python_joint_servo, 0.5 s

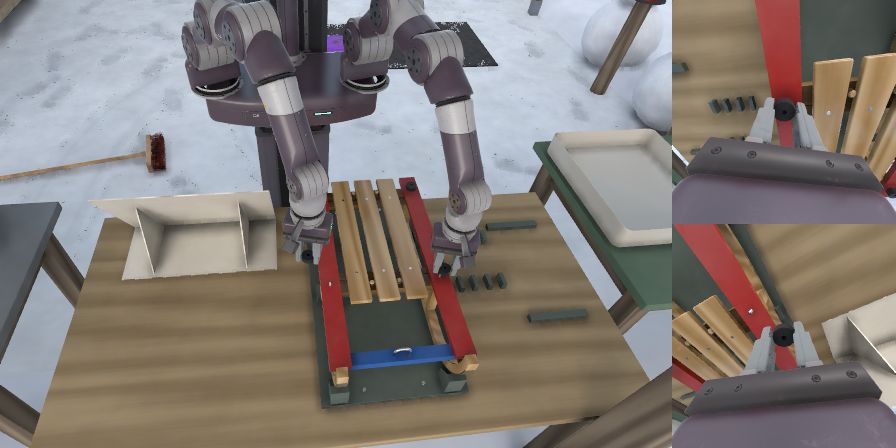R joints -25 51 13 79 -1 37 -139, 489 6 235, -1 -1 -100, -27 -96 1, 29. L joints 16 46 41 53 0 40 148, 523 319 196, 1 0 -100, -29 -96 -1, 29. Torso joints 857. Base. Camera 1081 -28 994, -66 10 -74, 12 99 3
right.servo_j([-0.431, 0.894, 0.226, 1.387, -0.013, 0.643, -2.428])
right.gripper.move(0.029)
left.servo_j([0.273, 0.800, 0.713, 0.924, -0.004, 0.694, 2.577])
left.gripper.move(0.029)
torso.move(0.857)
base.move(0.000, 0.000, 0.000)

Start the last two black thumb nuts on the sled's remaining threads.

right.servo_j([-0.489, 1.170, 0.127, 1.067, 0.000, 0.774, -2.578])
right.gripper.move(0.001)
left.servo_j([0.273, 0.798, 0.714, 0.926, -0.004, 0.694, 2.577])
left.gripper.move(0.000)
